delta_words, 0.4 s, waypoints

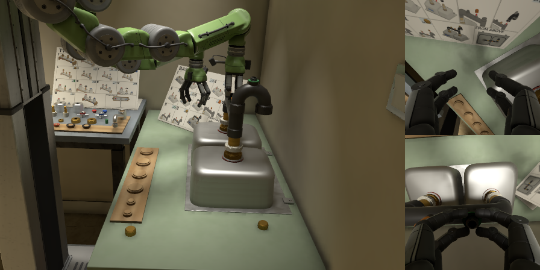R 124 354 1210, 0 100 0, 2 0 100, 11, tips 19 -14 130, 18 12 131, -18 13 130, -18 -13 131. L -11 452 1456, 0 100 0, 84 0 -54, 58, tips 19 37 146, 18 -37 146, -18 -37 147, -18 37 147. Base. Camera 637, 2 38 92, 100 -5 0

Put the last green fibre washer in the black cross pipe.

R right 0 open 17t500493501i500510499m500508501r500491499 L right 0 tipaway 0 close 1t500500500i500500500m500499500r500500500 B500500500
